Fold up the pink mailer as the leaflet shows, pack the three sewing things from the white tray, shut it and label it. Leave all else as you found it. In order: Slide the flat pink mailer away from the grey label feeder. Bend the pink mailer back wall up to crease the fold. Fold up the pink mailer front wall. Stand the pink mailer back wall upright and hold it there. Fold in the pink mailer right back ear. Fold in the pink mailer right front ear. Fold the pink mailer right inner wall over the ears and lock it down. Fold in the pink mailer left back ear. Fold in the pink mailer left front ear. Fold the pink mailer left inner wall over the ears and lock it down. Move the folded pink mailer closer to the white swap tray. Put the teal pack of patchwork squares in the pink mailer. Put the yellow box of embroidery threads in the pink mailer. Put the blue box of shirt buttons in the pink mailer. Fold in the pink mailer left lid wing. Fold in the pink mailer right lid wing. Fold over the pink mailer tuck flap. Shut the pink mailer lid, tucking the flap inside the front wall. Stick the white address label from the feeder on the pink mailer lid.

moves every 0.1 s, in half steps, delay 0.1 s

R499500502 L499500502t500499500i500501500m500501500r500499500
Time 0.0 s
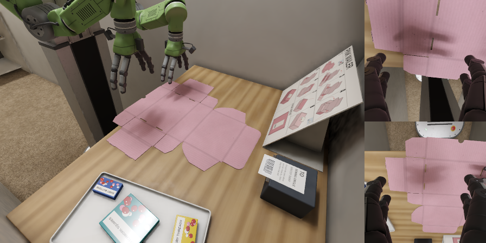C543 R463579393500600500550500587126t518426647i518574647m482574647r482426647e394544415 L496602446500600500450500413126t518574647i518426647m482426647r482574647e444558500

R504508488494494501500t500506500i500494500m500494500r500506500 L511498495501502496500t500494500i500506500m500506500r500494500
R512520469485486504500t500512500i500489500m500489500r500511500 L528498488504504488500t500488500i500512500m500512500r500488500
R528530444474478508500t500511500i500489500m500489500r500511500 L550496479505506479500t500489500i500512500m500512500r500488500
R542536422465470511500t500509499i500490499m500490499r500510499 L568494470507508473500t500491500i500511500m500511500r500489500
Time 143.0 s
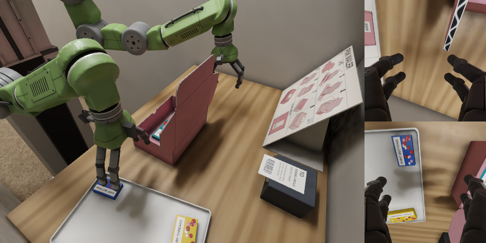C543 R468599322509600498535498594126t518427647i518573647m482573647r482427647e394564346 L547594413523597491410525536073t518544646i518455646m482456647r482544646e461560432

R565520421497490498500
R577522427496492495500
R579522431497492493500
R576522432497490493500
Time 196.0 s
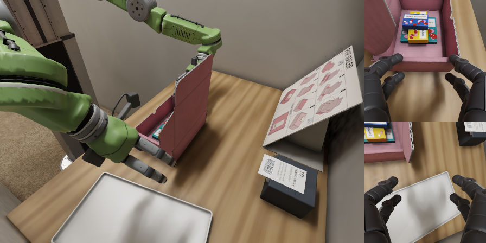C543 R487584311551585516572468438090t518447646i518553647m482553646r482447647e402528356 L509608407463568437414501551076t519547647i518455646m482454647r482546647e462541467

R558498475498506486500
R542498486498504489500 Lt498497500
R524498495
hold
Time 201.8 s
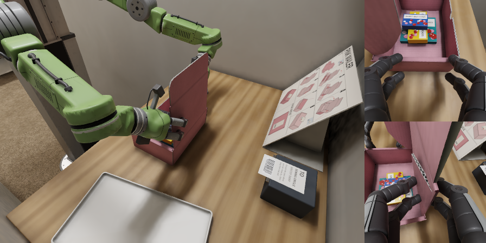C543 R501590347560559554574485435005t518480644i518502643m482504644r482486646e407533360 L509608407463568437414501551076t518546647i518454647m482454647r482546647e462541467

R497500500t500499500i500499500m500499500r500501500
R496500499i500501500m500501500r500499500
R496500499t500499500i500501500m500501500r500499500
R491498496497500500500t500498500i500502499m500502499r500498499
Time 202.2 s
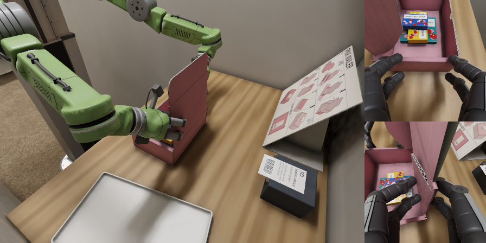C543 R500590347560559554574485435009t518479645i518504644m482506645r482484646e406533361 L509608407463568437414501551076t518546647i518454647m482454647r482546647e462541467

R483496490496500502500t500498500i500502499m500502499r500498499
R478496479496500502500t500490501i500514500m500514500r500490500 Li500494501
R476496468495498504500t500482501i500529501m500527500r500484501 Lt498497500
R472500460497494508500t500476500i500537500m500535499r500481501
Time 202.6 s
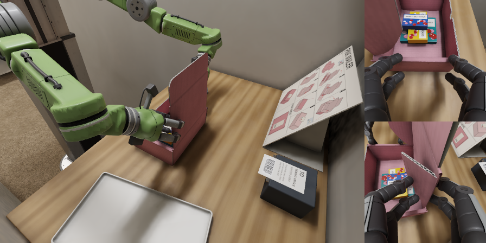C543 R497589344559561553574484435027t518471646i518514645m482515645r482479646e404533361 L509608407463568437414501551076t518546647i518454647m482454647r482546647e462541467

R472500457497492510500t501479499i500525500m500520500e511486468 Li500494500
R474502454499490512500t500493500i500508500m500507500
R476500455496490512500t500504501i500498501m500498501 Lt499498500
R485484469485498504500t500508501m500498501
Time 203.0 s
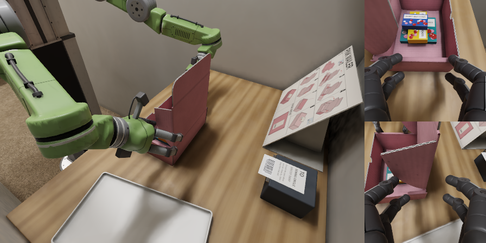C543 R490589335551566555579488440075t518450646i518541646m482540646r482463647e405530355 L509608407463568437414501551076t518546647i518454647m482454647r482546647e462542467

R494472491472508497500t500507501
R498464503465512494500t500506500
R499460504465510494500t500505500
R502462501465510494500
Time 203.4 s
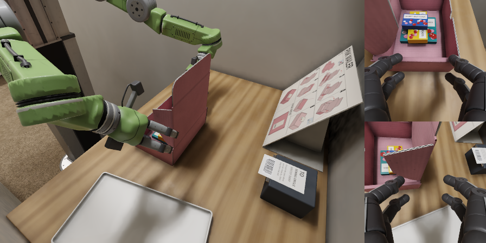C543 R489583332555575538576475440063t518459647i518538646m482538646r482462647e400531360 L509608407463568437414501551076t519546646i518454646m482454647r482546647e462542467

R503464500465510494500t500502500
R503466500464510496500
R503466500465510497500 Lt498498500
R503464500464510499500
